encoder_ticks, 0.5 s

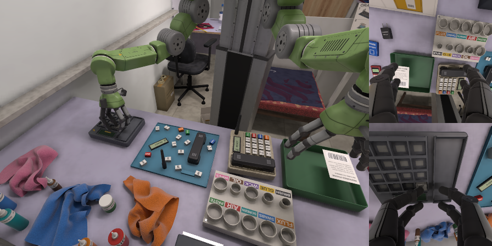R joints 11 -7 48 55 159 104 28, 550 -232 61, 22 17 -96, -34 94 9, 29, tips 18 -20 144, 18 24 147, -18 24 146, -18 -24 146. L joints 37 -26 89 50 119 149 -163, 390 430 217, 1 0 -100, 42 -91 0, 126, tips 18 74 147, 18 -74 147, -18 -74 147, -18 74 147. Torso joints 768. Base. Camera 804 340 579, -57 -47 -68, -61 79 -3
2168,1968,2593,2679,3862,3226,2367,29,18,-20,144,18,24,147,-18,24,146,-18,-24,146,2466,1753,3065,2618,3400,3747,194,126,18,74,147,18,-74,147,-18,-74,147,-18,74,147,768,0,0,2048

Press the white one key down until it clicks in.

2131,1923,2636,2733,3834,3272,2419,16,19,-16,144,18,12,143,-18,12,143,-18,-11,143,2467,1751,3069,2617,3399,3749,191,126,18,74,147,18,-74,147,-18,-74,147,-18,74,147,767,0,0,2048
